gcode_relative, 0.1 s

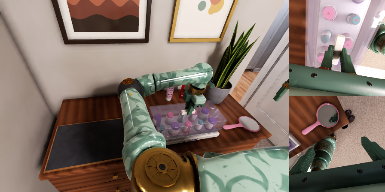R 495 -355 250, 0 0 -100, 0 -100 0, 110. L 452 85 151, 0 0 -100, -95 -30 0, 18. Base. Camera -56 275 638, 77 4 -64, 10 -99 6

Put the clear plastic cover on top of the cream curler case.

T2 G91 G1 X0.1 Y0.0 Z-0.9 A0.0 B0.0 C0.0 S0.1
